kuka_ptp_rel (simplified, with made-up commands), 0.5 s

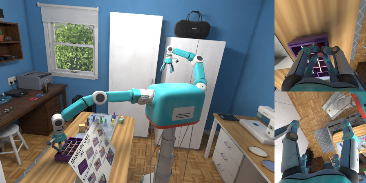R joints 131 53 -87 83 -48 104 151, 394 -141 523, 0 0 -100, 0 100 0, 126, tips 0 -73 123, 72 0 123, 0 72 123, -72 0 123. L joints 17 97 -125 40 21 59 -1, -4 856 79, -1 1 -100, -16 99 1, 11, tips 0 12 123, 11 0 123, 0 -12 123, -13 0 123. Torso joints 565. Base. Camera -978 747 824, 87 -37 -33, -36 -93 8

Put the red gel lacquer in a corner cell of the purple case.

L: PTP_REL {A1 -0.04, A2 0.17, A3 0.01, A4 -0.05, A5 -0.03, A6 0.20, A7 -0.03}
L: GRIP(16.9)
L: SET_thumb({thumb_x 0.0, thumb_y 11.9, thumb_z 4.5})
L: SET_index({index_x 15.6, index_y -2.0, index_z 6.3})
L: SET_middle({middle_x 0.0, middle_y -14.8, middle_z 5.5})
L: SET_ring({ring_x -14.8, ring_y -2.0, ring_z 6.3})
